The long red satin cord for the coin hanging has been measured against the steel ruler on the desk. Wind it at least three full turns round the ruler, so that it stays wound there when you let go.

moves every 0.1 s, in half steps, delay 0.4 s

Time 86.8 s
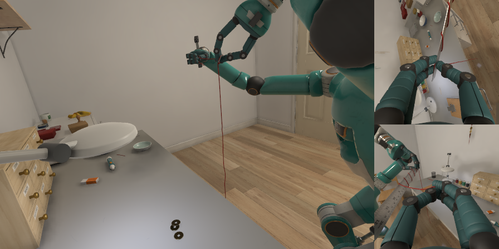C518 R505506454483505402402500517000t500503643i512500645m488498645e576546504 L524506395434568530572569502000t500506644i512496646m488494647e550500312

hold
hold
hold
hold
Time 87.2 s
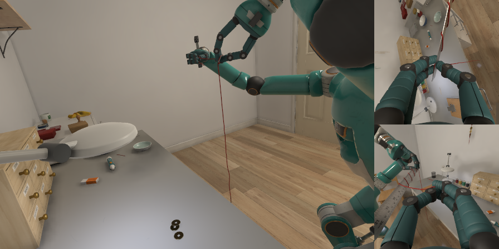C518 R505506454483505402402500517000t500503643i512500645m488498645e576546504 L524506395434568530572569502000t500506644i512496646m488494647e550500312

hold
hold
hold
hold
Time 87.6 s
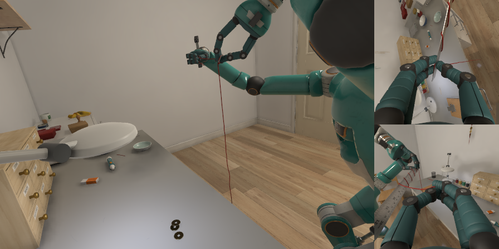C518 R505506454483505402402500517000t500503643i512500645m488498645e576546504 L524506395434568530572569502000t500506644i512496646m488494647e550500312

hold
hold
hold
hold
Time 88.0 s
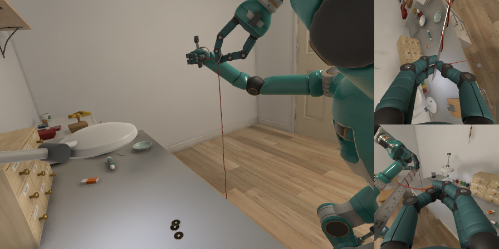C518 R505506454483505402402500517000t500503643i512500645m488498645e576546504 L524506395434568530572569502000t500506644i512496647m488494647e550500312

hold
hold
hold
hold
